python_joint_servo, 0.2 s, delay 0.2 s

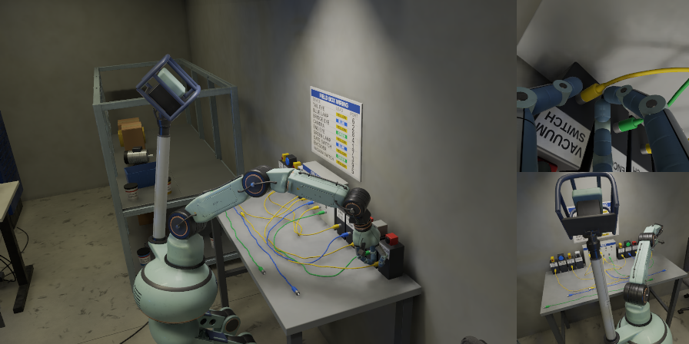R joints 54 45 50 23 68 -159, 454 -520 71, 28 -2 -96, -17 98 -7, 19, tips 0 -33 146, 8 5 147, -8 4 147. Torso joints 149. Base. Camera -449 -1506 937, 41 84 -37, 88 -46 -7
arm.servo_j([0.936, 0.784, 0.870, 0.402, 1.195, -2.776])
arm.gripper.move(0.019)
arm.move_thumb(0.000, -0.033, 0.146)
arm.move_index(0.008, 0.005, 0.147)
arm.move_middle(-0.008, 0.004, 0.147)
torso.move(0.149)
base.move(0.000, 0.000, 0.000)

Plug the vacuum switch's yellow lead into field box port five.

arm.servo_j([0.961, 0.620, 1.039, 0.409, 1.201, -2.802])
arm.gripper.move(0.020)
arm.move_thumb(0.000, -0.033, 0.147)
arm.move_middle(-0.009, 0.005, 0.147)
